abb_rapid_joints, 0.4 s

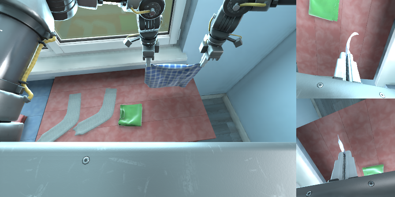R joints 110 32 -117 97 -71 15 64, 550 -267 1110, 0 1 -100, -100 0 0, 3. L joints 106 -4 -112 76 -71 21 81, 551 -1 1110, 0 -1 -100, 100 0 0, 3. Torso joints 872. Base. Head 0 61. Camera 114 1 1549, 48 0 -88, 0 -100 0
T_ROB_R: MoveAbsJ [109.6,31.8,-117.2,97.0,-71.2,14.5,63.5], vmax, fine, tool0;
T_ROB_R: g_MoveTo 2.6;
T_ROB_L: MoveAbsJ [105.9,-4.1,-111.8,76.3,-70.9,20.7,81.1], vmax, fine, tool0;
T_ROB_L: g_MoveTo 2.6;
Set_torso [871.6];
Set_base [0.0,0.0,0.0];
Set_head [0.0,61.3];

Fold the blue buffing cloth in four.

T_ROB_R: MoveAbsJ [104.5,35.8,-118.8,110.7,-67.0,4.0,72.5], vmax, fine, tool0;
T_ROB_R: g_MoveTo 0.0;
T_ROB_L: MoveAbsJ [99.9,-1.8,-110.5,90.8,-68.8,9.4,92.8], vmax, fine, tool0;
T_ROB_L: g_MoveTo 0.4;
